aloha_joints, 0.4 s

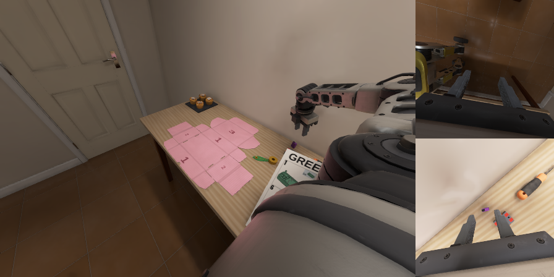R joints 78 96 -102 65 -100 68 -87, 222 -745 122, -16 -31 -94, -89 46 0, 41. L joints -24 136 41 124 -51 74 -36, 330 200 344, 0 0 -100, 100 0 0, 60. Torso joints 468. Base. Head -40 42. Camera 104 -53 548, 57 -47 -67, -64 -77 0
[-0.415, 2.379, 0.713, 2.164, -0.882, 1.287, -0.625, 0.54, 1.358, 1.668, -1.785, 1.140, -1.743, 1.189, -1.521, 0.37, 0.468, 0.000, 0.000, 0.000, -0.691, 0.734]

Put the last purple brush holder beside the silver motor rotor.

[-0.415, 2.379, 0.713, 2.165, -0.883, 1.287, -0.625, 0.54, 1.273, 1.609, -1.879, 1.073, -1.648, 1.022, -1.554, 0.37, 0.468, 0.000, 0.000, 0.000, -0.689, 0.734]
